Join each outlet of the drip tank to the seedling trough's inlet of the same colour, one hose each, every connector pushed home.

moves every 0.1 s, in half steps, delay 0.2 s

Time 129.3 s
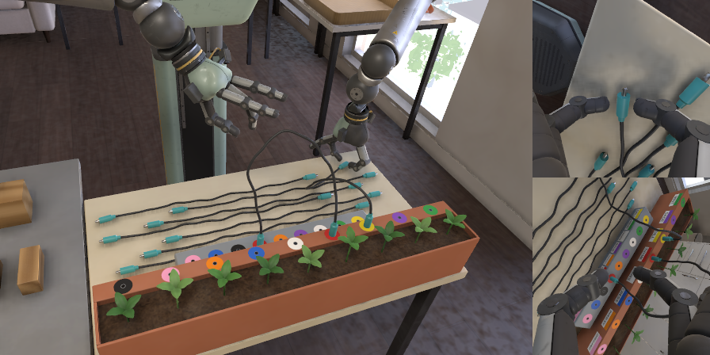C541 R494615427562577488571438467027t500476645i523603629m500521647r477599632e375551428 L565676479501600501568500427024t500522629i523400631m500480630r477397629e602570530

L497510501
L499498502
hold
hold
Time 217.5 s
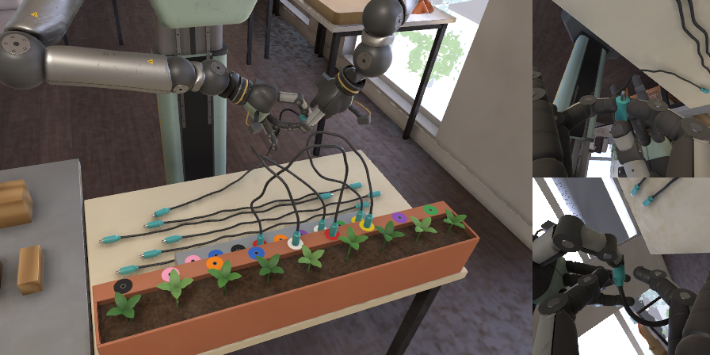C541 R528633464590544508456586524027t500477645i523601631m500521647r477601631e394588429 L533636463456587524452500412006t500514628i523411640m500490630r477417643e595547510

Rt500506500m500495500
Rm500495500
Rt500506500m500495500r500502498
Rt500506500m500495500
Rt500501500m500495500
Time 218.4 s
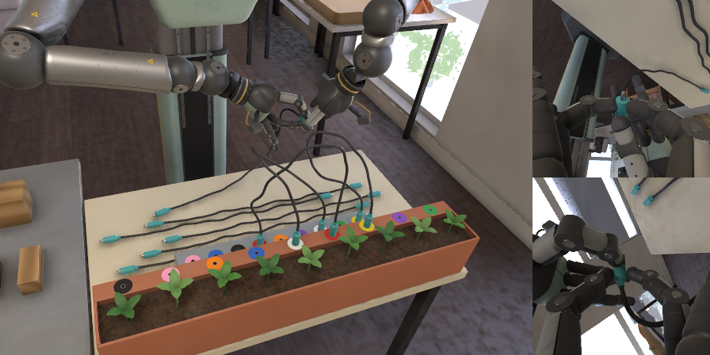C541 R528633464590544508456587524012t500483646i523600632m500513647r477600631e394588429 L533636463456587524452500412006t500514628i523411640m500490630r477417643e595547510

Rt500514495i500499501m500483492r500498501
Rt500518492i500495504m500476488r500495504
Ri500493505r500494505
Ri500493505r500495504
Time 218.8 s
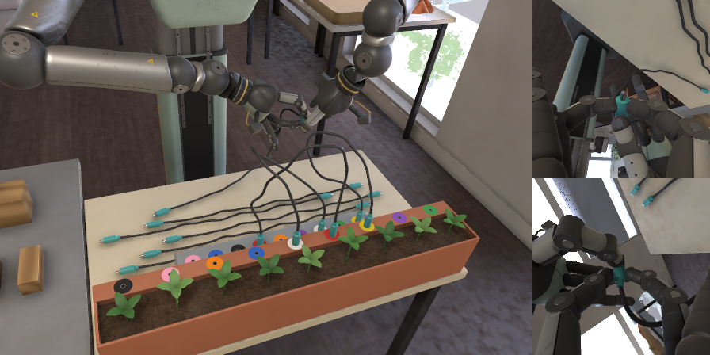C541 R528633464590544508456587524009t500484645i523599632m500511646r477599632e394588429 L532636463456587524452500412006t500514628i523411640m500490630r477417643e595547510

Ri500493505r500496503
Ri500493504
Ri500493504r500497502
hold
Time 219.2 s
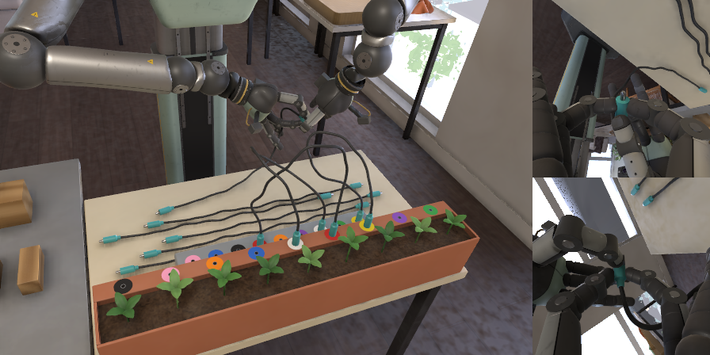C541 R528633464590544508456586524008t500485645i523591639m500510646r477592638e394588429 L532636463456587524452500412006t500514628i523411640m500490630r477417643e595547510

Rt500523489i500495503m500468481 Lt500490495m500516490
Rt500529484i500495502m500460472 Lt500499500m500502500
Rt500530483m500459471r500498501 Lt500501500m500501500
Ri500497501 Lm500500499
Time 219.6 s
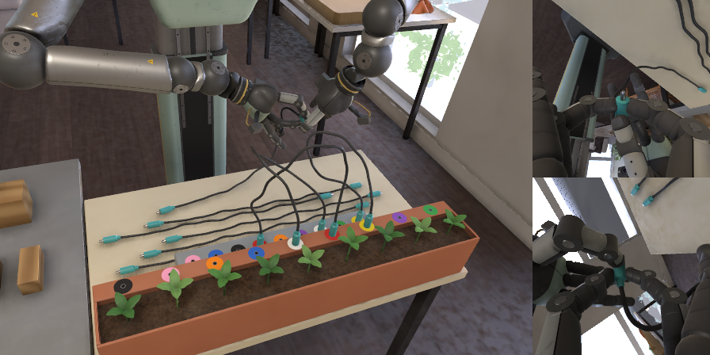C541 R528633464590544508456586524007t500485645i523584643m500510646r477590639e394588429 L532636463456587524452500412007t500514628i523411640m500489630r477417643e595547510

Ri500497501r500497502 Lt500501499m500500499
Rr500496502 Lm500500499
Lt500504499m500497499
Lt500508499i500493495m500492499r500491494
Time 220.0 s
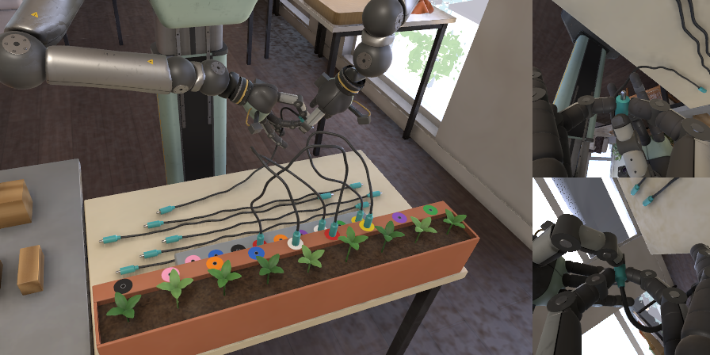C541 R528633464590544508456586524007t500486644i523580644m500511646r477588640e394588429 L533636463456587524452500412011t500516629i523411640m500488631r477417643e595547510

Rr500496502 Lt500508500i500494496m500491500r500486490
Lt500504501i500490492m500494501r500485490
Rr500495502 Lt500500501i500492493m500498501r500488491
Li500494495
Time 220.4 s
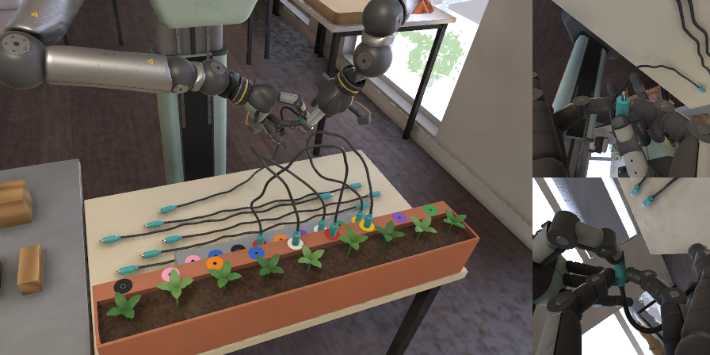C541 R528633464590544508456586524007t500486644i523578645m500511646r477584642e394588429 L533636463456587524452500412024t500523628i523407637m500481630r477408637e595547510

Li500495495r500496496
Rr500496502
hold
L499498502i500498499
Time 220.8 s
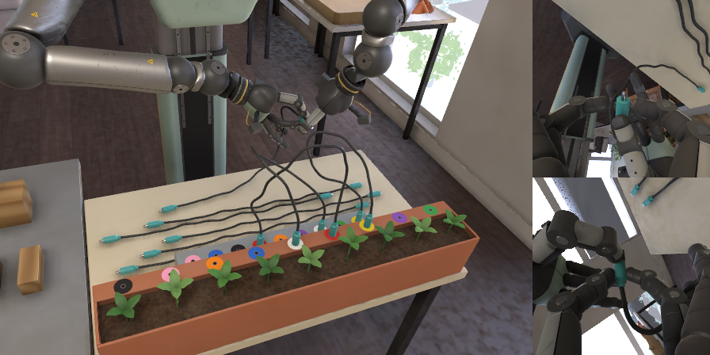C541 R528633464590544508456586524007t500486644i523578645m500511646r477581644e394588429 L533636463456587524452500412025t500522629i523400631m500480631r477399631e595547510

L504496499
L513492494r500499500
R497498503 L524486492
R495496502 L538480494
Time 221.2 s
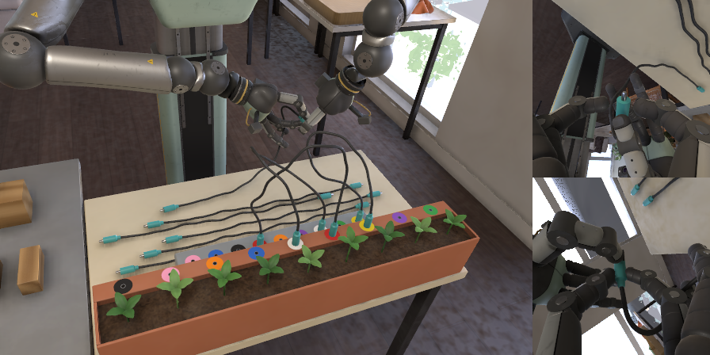C541 R528633464590544508456587524007t500486644i523578645m500511646r477578645e394588429 L534636463456587524452500412024t500522629i523397629m500480631r477398629e595546510

R491494501500502500500 L555476500
R485490499504506501500 L573470509e508476524
R477484492511514504500 L578470515501496498500e512476532
R469480480518522509500 L566474512501486498500e513476536
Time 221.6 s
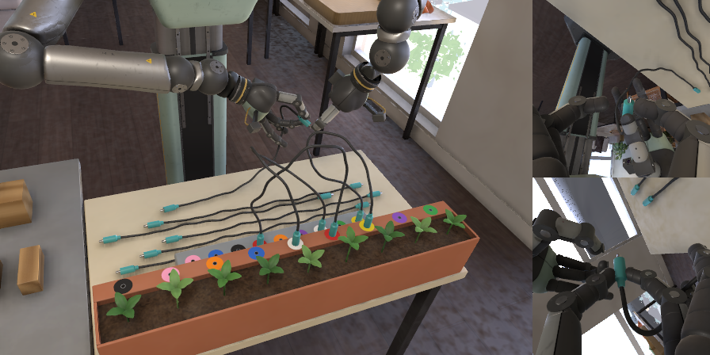C541 R527632464590544507456586525007t500486644i523578645m500511646r477578645e392587429 L544632462456587524452500412024t500522629i523397629m500480631r477397629e596543514

R462476470526530511500 L544480507500476500500e512480538
R460474463530534513500 L522486497500464500500e514496539
R460474458531536513500 L505492493501456498500
R461474459533536516500 L494494492501452498500
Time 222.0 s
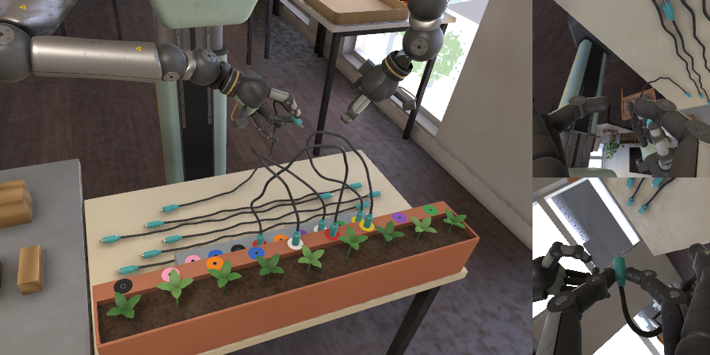C541 R521629459587549499456579542007t500486644i523578645m500511646r477578645e388583428 L556627464454587519462500408024t500522629i523397629m500480631r477397629e599539521

R460474458533538516500e498436487 L493494489498450499500
R460474458531538515500 L493494489498450499500
R459476454531536515500 L491494490500450500500
R452480445531536513500 L491494490500450500500
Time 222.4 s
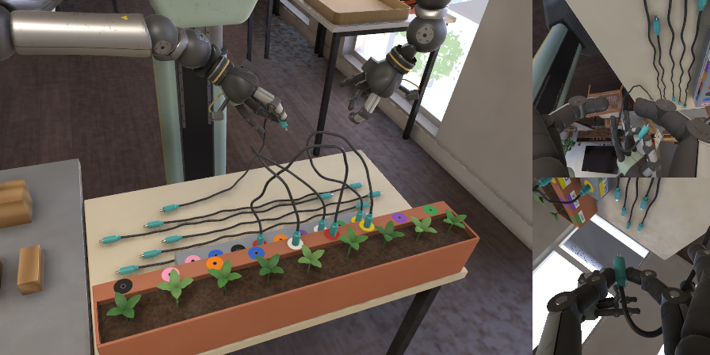C541 R513623450580559490464561571007t500486644i523578645m500511646r477578645e385572426 L556626461451587502496500400024t500522629i523397629m500480631r477397629e603543532

R444484436531536513500 L491494488500448500500
R436488429531534515500 L491492488500448500500
R431490425529532514500 L491492488498450499500
R429492420529532514500e463468515 L491494490498450499500
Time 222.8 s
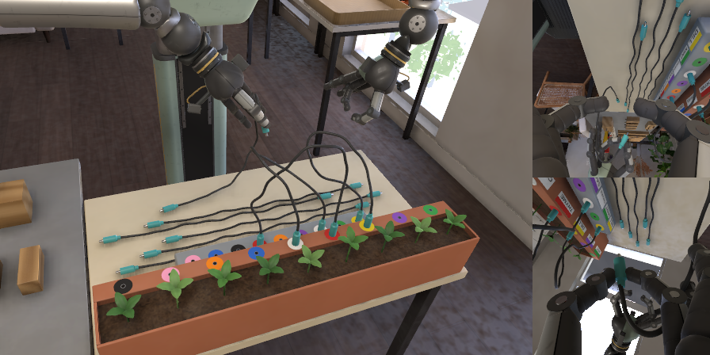C541 R503620437569570485481539590007t500486644i523578645m500511646r477578645e381562426 L555625458454587484534501406024t500522629i523397629m500480631r477397629e605547542

R429492420529534514500 L489494490500448500500
R430490420528534512500 L489494488500448500500
R436492418526532511500 L491494488500450500500
R450494419524526511500 L491494490500454500500
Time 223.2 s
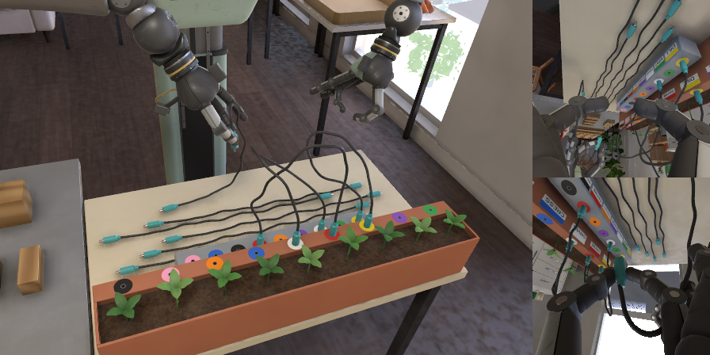C541 R488618420557581486501517599007t500486644i523578645m500511646r477578645e373555430 L554624455463587467567500426024t500522629i523397629m500480631r477397629e606550548

R471496413518520509500 L493496491500460500500
R498498408511512506500e545488480 L496496494498472499500
R521502405505506504500e564486474 L497496497498484499500
R534502404 L498498499500492500500
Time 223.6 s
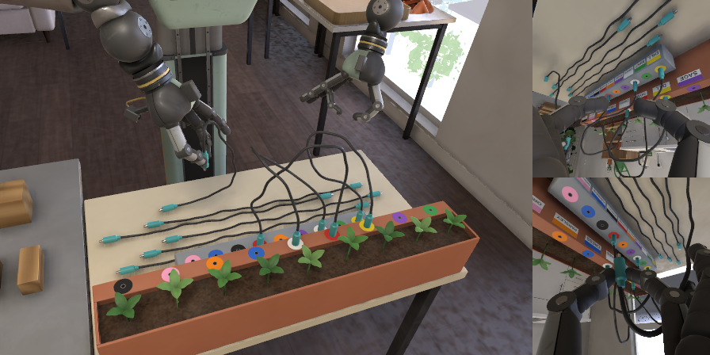C541 R477617399548587490521499598007t500486644i523578645m500511646r477578645e374552429 L552623452478587456590500455024t500522629i523397629m500480631r477397629e606550547

R537502407
R540502410
R545510427 L499498504
R556518454
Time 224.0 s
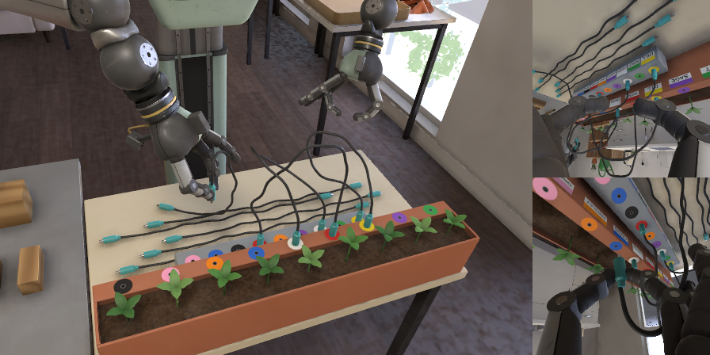C541 R484618380547588491523497597007t500486644i523578645m500511646r477578645e386551425 L552623452480587455592500461024t500522629i523397629m500480631r477397629e605550546

R562530486
R563542514
R549552528
R529556527
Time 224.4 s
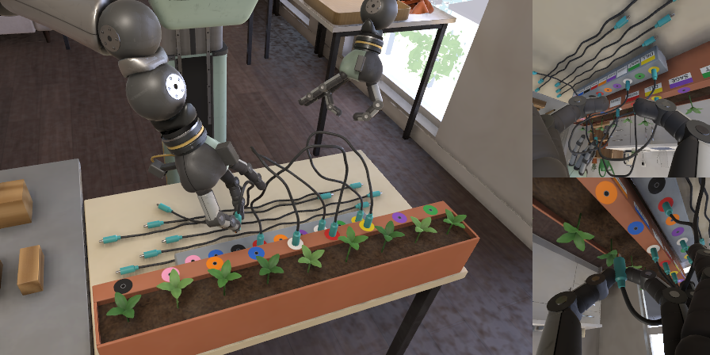C541 R496622369547588491523498597007t500486644i523578645m500511646r477578645e403552422 L552623452480587455592500460024t500522629i523397629m500480631r477397629e605550546

R510554520
R500542513
R497524508
R496510505
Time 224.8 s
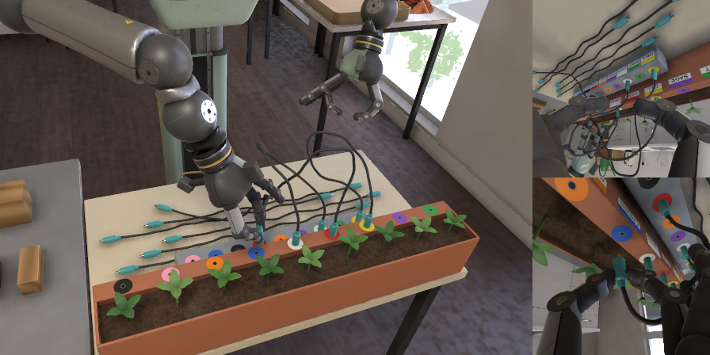C541 R503634374547588490523498597007t500486644i523578645m500511646r477578645e408559422 L552623452480587455592500460024t500522629i523397629m500480631r477397629e606550546

hold
hold
hold
hold
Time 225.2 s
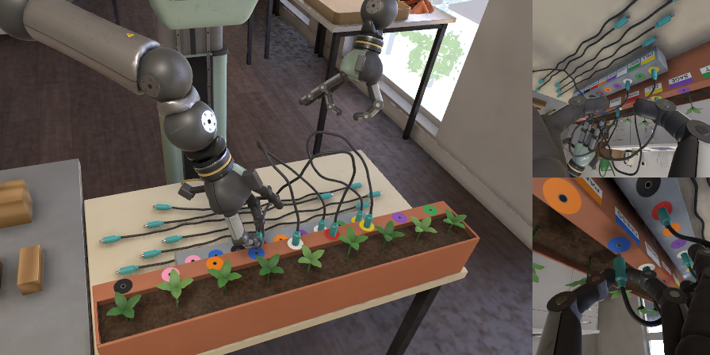C541 R503637375547588490523498597007t500486644i523578645m500511646r477578645e407561422 L552623452480587455592500460024t500522629i523397629m500480631r477397629e606550546

L496498501
hold
hold
hold
R497500501501500498500
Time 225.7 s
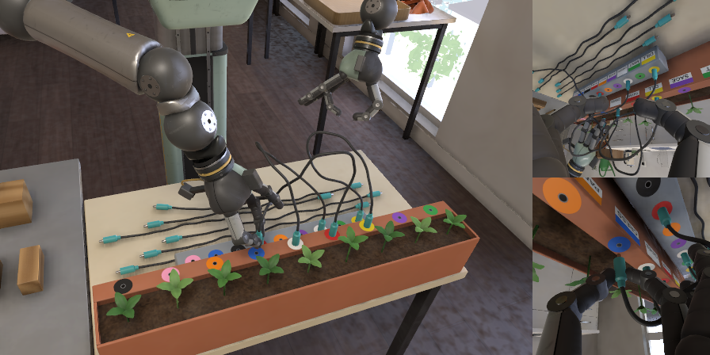C541 R503637375547588490523498597007t500486644i523578645m500511646r477578645e407561422 L552623452480587455592500460024t500522629i523397629m500480631r477397629e605550546

R496506501503500497500
R496510501505500493500
R496510501505500493500
R495510502504500495500
R497510503502500494500
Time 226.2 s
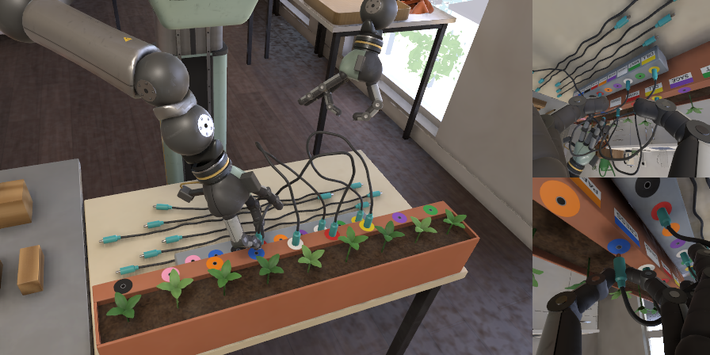C541 R503639375549587492523496597007t500486644i523578645m500511646r477578645e406563422 L552623452480587455592500460024t500522629i523397629m500480631r477397629e605550546

R497510501
R497508501
R499508502
R497510501500500500500
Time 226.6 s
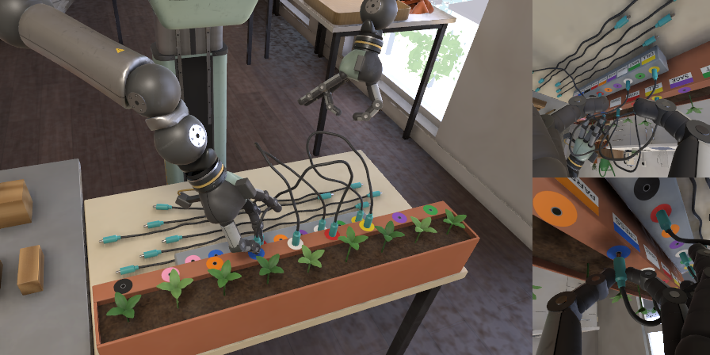C541 R503641375552585494523493597007t500486644i523578644m500511646r477578645e405565422 L552623452480587455592500460024t500522629i523397629m500480631r477397629e605550546

R497510501
R497512503
hold
R497510501
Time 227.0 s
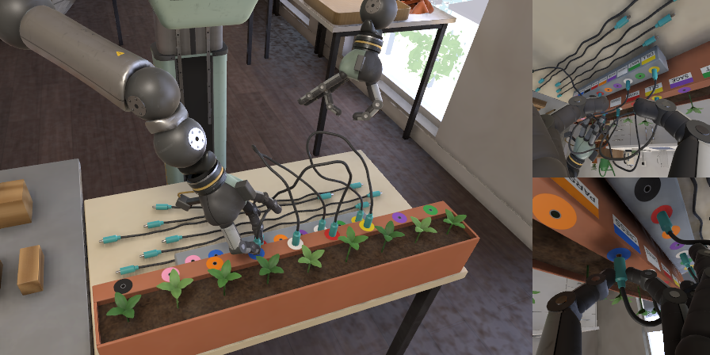C541 R503642375553585494523492597007t500486644i523579644m500511646r477578645e405566422 L552623452480587455592500460024t500522629i523397629m500480631r477397629e605550546

hold
hold
hold
hold
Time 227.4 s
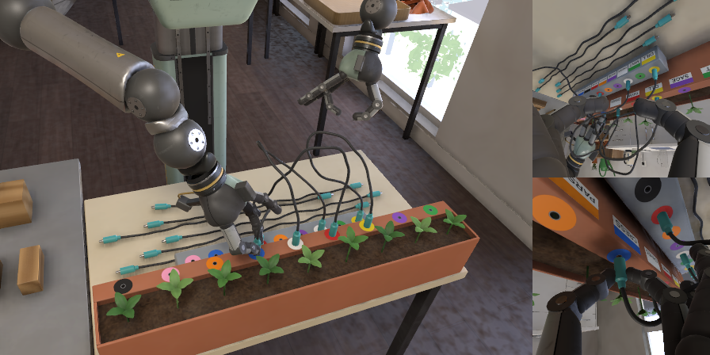C541 R503642375553585494523492597007t500487644i523579644m500511646r477578645e405566422 L552623452480587455592500460024t500522629i523397629m500480631r477397629e605550546

hold
R497510503
R497514503
R497518501
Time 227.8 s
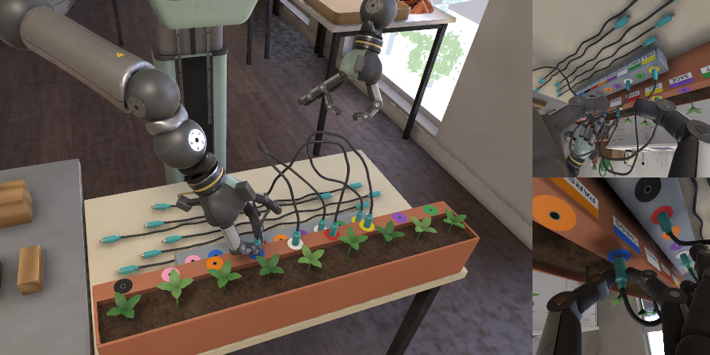C541 R503642375553585494523492597007t500487644i523579644m500511646r477578645e405566422 L552623452480587455592500460024t500522629i523397629m500480631r477397629e605550546

R497520501
R497522503
R497522503
R497520501
